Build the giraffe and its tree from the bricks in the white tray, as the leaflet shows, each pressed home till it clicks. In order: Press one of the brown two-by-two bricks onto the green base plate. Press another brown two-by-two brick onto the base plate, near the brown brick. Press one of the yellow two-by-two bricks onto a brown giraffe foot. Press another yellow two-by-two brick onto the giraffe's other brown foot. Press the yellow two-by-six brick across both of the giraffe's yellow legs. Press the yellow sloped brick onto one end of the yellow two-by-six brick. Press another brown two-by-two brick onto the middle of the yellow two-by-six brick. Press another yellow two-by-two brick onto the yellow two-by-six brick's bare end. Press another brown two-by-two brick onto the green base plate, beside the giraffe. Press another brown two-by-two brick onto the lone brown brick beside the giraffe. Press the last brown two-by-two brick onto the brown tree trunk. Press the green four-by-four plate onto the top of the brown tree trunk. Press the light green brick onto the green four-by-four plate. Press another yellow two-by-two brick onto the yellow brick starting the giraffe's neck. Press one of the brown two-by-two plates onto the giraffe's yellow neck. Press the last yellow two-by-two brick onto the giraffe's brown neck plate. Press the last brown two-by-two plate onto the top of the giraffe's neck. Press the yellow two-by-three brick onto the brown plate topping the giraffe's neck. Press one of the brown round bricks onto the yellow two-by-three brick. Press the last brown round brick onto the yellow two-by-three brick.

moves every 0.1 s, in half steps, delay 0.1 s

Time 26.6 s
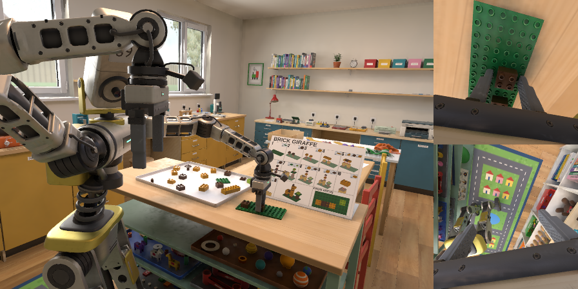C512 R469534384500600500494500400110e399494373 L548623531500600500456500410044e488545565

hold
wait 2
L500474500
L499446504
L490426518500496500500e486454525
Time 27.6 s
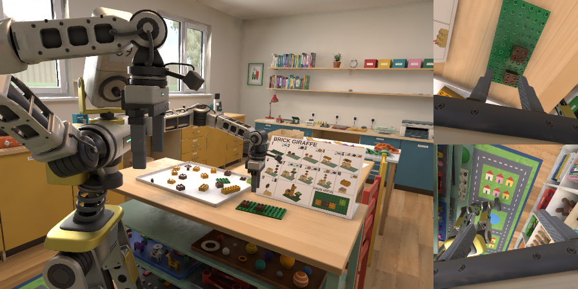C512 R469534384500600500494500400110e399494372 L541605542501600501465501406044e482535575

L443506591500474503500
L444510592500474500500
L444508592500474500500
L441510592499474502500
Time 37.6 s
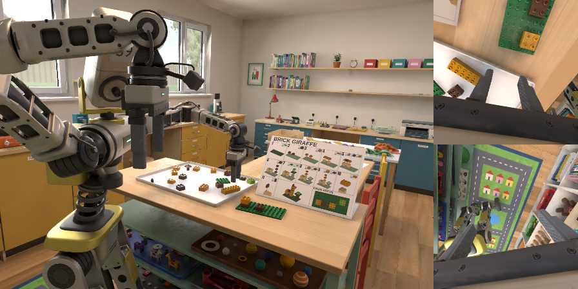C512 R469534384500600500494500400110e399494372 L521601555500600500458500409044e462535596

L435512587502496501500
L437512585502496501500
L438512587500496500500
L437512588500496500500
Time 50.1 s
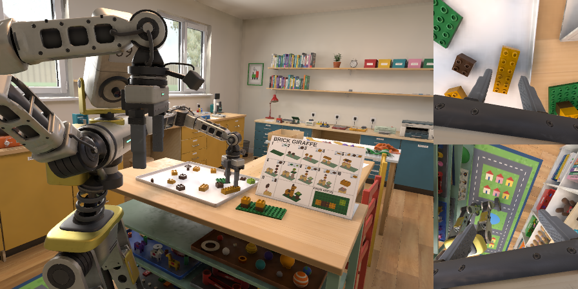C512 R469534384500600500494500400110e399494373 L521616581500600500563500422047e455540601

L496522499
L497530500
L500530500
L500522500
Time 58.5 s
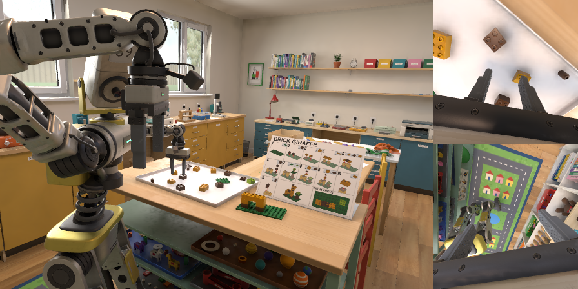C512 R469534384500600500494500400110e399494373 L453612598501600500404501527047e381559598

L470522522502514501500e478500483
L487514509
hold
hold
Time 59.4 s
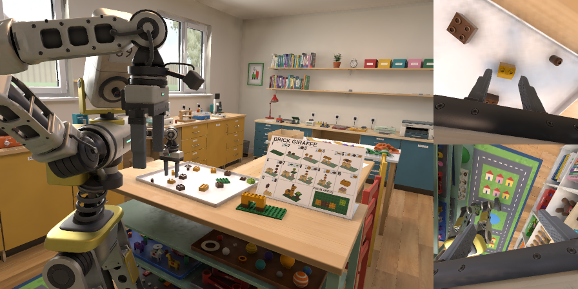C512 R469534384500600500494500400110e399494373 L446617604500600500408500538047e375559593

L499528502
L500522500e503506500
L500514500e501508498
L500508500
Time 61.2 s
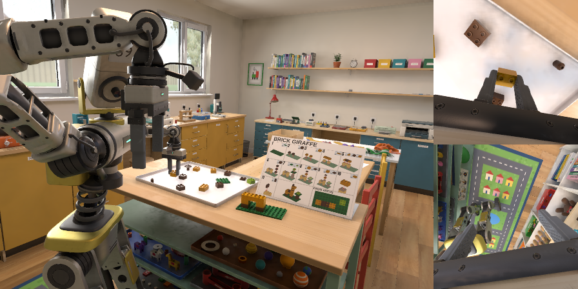C512 R468534384500600500494500400110e399494373 L451612599500600501405500531030e379559597

L573486447500464500500e582488542
L573490444500464500500e589484538
L573490444498462499500
L573490447500462497500
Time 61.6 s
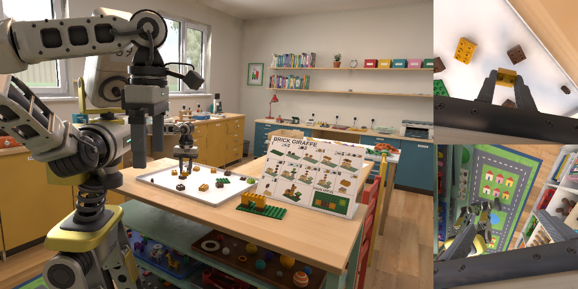C512 R469534384500600500494500400110e399494372 L467607588499600501400499506030e398557606

L571492448500462497500
L571492445498462499500
L573490447500462500500
L573490447500464500500
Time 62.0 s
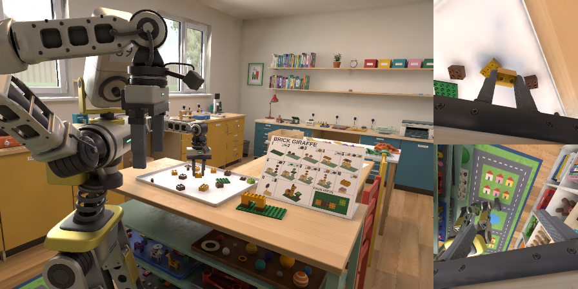C512 R469534384500600500494500400110e399494372 L483605576500600500403500477030e420549610

L571490445498464499500
L571490445498462499500
L573490447498462499500
L574490445501464498500e585464463
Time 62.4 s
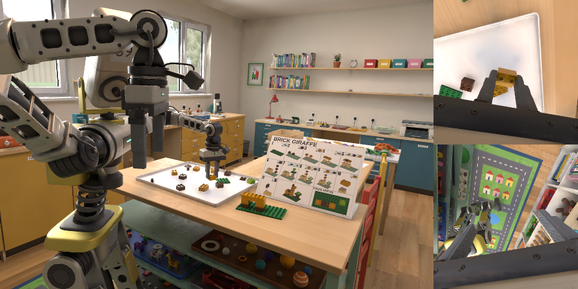C512 R469534384500600500494500400110e399494372 L499603564499600500413499450030e442541607

L571492445501464498500
L573490447498462499500
L573490447498462499500
L573492447500464500500
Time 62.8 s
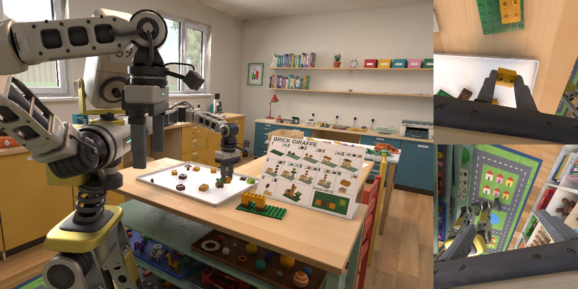C512 R469534384500600500494500400110e399494373 L515601552499600500431500428030e461534597

L566496448501468498500
L559502453500470497500
L546508466498478499500
L531512479500488500500
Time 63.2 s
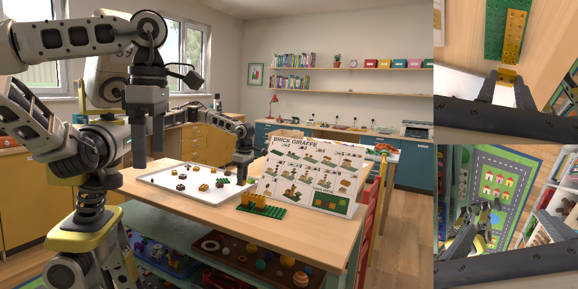C512 R469534384500600500494500400110e399494373 L530601541500600500451500413030e475533585

L516510490
hold
hold
hold
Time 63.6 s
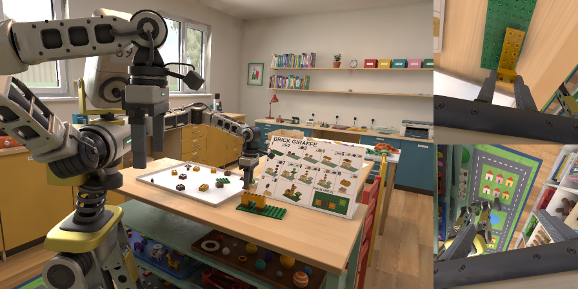C512 R469534384500600500494500400110e399494373 L534602538500600500456500410030e478534580

hold
L500512500
L500522500500498500500
L500522500
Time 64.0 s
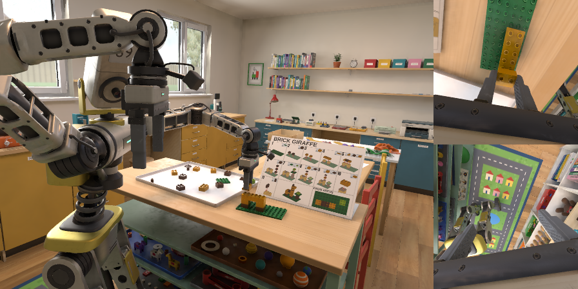C512 R469534384500600500494500400110e399494373 L534604538500600500456500410030e478534580

L500516500
L500512500
L500510500
L500512500
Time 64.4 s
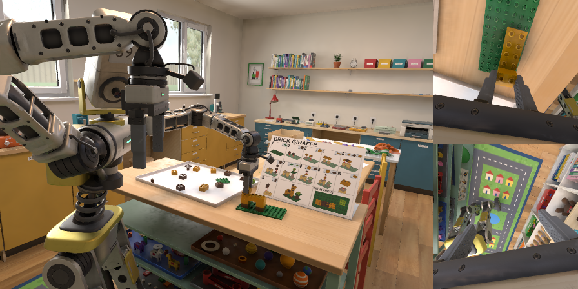C512 R469534384500600500494500400110e399494373 L534607538500600500457500410030e479536580

L500514500
L500518500
L500522500
hold
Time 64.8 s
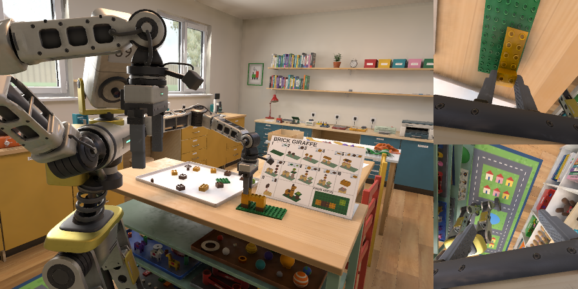C512 R468534384500600500494500400110e399494373 L534609538500600500457500410030e479536580

hold
L500510500
L500504500
L500502500
hold
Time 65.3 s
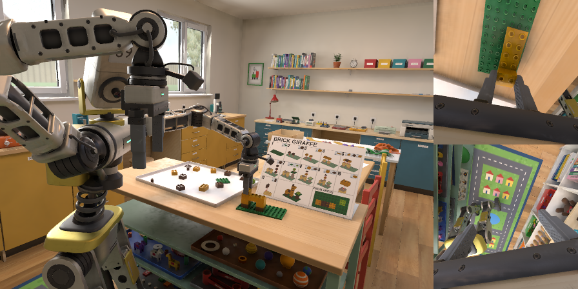C512 R469534384500600500494500400110e399494373 L534609538500600500457500410030e479536580

hold
L500502500500500500514
hold
hold
hold
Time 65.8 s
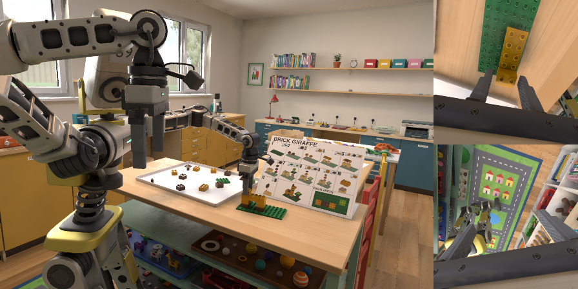C512 R469534384500600500494500400110e399494373 L534609538500600500457500410044e479537580

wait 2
L499474502e497480500
L495448503
L474438517500490500500
L451444535499480502500
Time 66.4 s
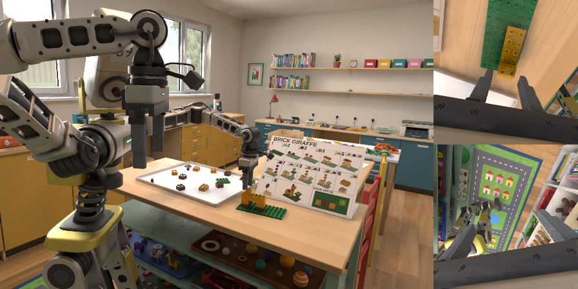C512 R469534384500600500494500400110e399494373 L533602538500600500458500409044e478533581

L434468549500472500500
L424492554500466500500
L425508559500464503500
L429512563500464503500
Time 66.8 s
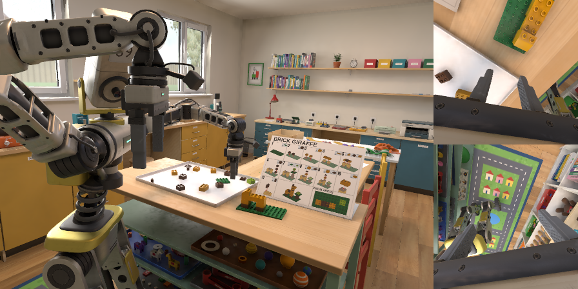C512 R469534384500600500494500400110e399494373 L518596549500600500479500402044e465531593

L432514566500462500500
L433516569500462500500
L436516571500464500500
L438516571502464501500
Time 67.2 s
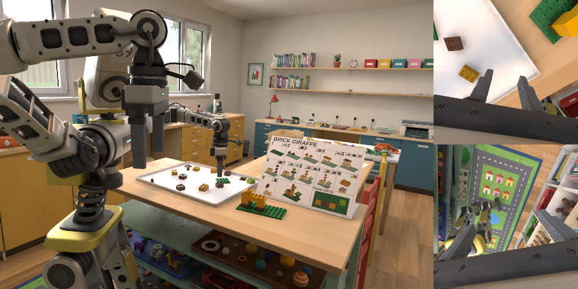C512 R469534384500600500494500400110e399494373 L503599564500600500508500400044e447537604

L440518572502464501500
L441518574500464500503
L441516574500464500500
L442516576500464503500e416546499
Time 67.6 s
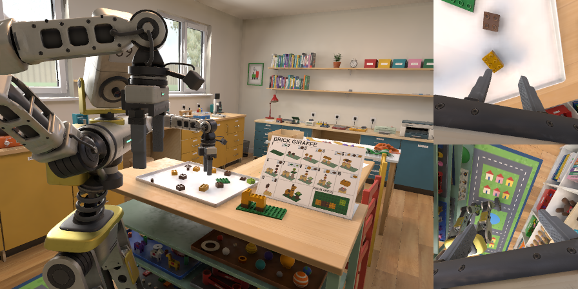C512 R469534384500600500494500400110e399494373 L490603580501600500535499406047e427546610

L443518575500464503500e419546493
L446518575500464500500e423534489
L444518576502462501500e428530485
L443518578502462501500
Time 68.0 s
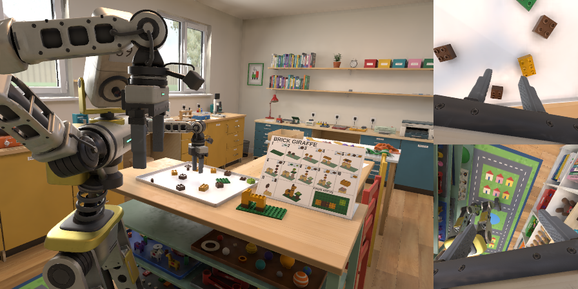C512 R469534384500600500494500400110e399494372 L478607597500600499560499420047e408555609

L444518576501464498500
L443520575502466501500
L447520570502466501500e460516482
L456522563500470500500e468518482
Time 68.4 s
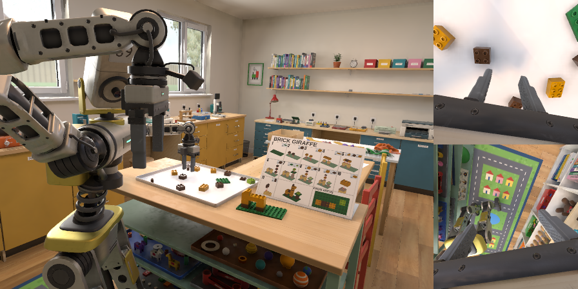C512 R469534384500600500494500400110e399494373 L465611613500600500579500439047e395560604

L468526546500478500500
L478524529502488501500
L488514514502494501500
hold
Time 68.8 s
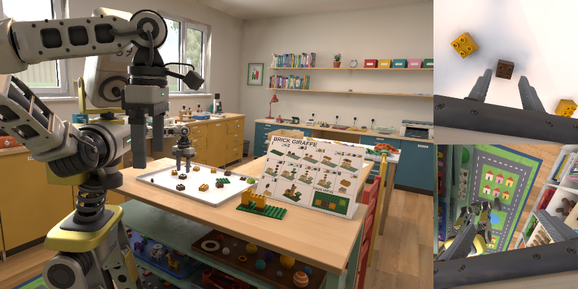C512 R469534384500600500494500400110e399494372 L458616622500600500587500451047e390563602

hold
hold
L500512500
L500524500
L500528500
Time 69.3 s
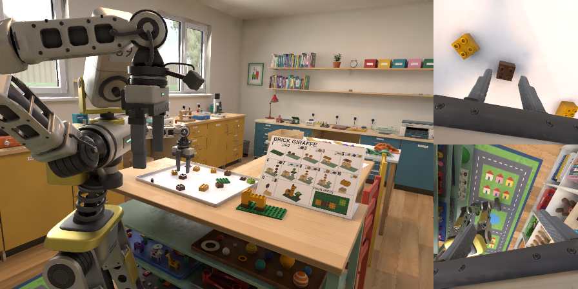C512 R469534384500600500494500400110e399494372 L458617622500600500588500452047e389563601

L500528500
L500522500e500510497
L500514500
L500508500
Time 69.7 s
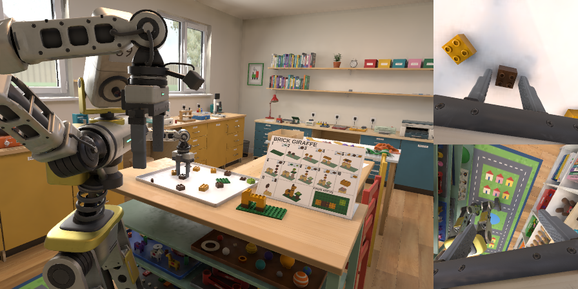C512 R469534384500600500494500400110e399494372 L458623622500600500588500452047e390563601

hold
hold
L500500500500500500460
L500500500500500500460
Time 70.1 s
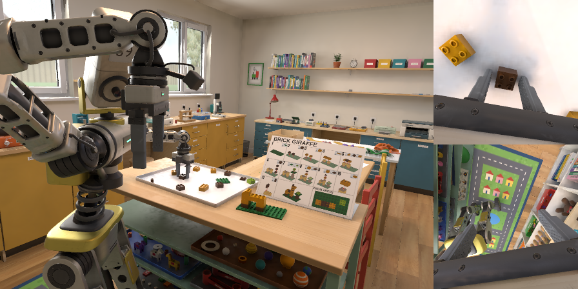C512 R469534384500600500494500400110e399494372 L458624622500600500588500452047e390564601

L500500500500500500467
hold
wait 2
L500476500
L504450495
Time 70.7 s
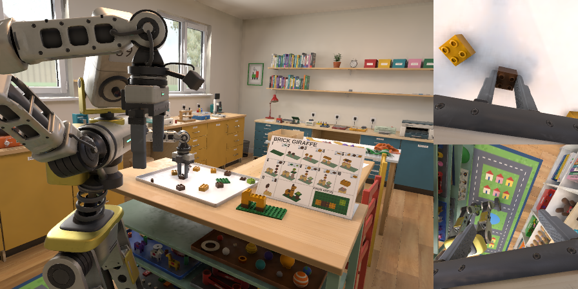C512 R469534384500600500494500400110e399494372 L458623622500600500588500452030e390564601

L518436479500506500500
L537436460500516500500e525492514
L550446448500526500500e540490518
L558460439500530500500e548486521
